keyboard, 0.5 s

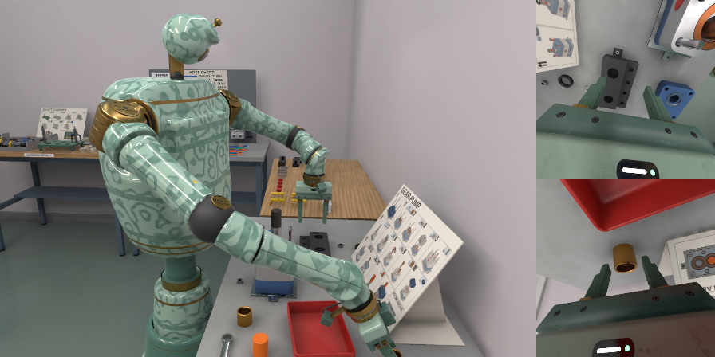R 267 584 670, 54 84 -3, 6 0 100, 54. L 144 469 1137, 0 100 1, -100 0 7, 66. Base. Camera 621, 0 28 96, 100 0 0

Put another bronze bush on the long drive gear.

R> x28
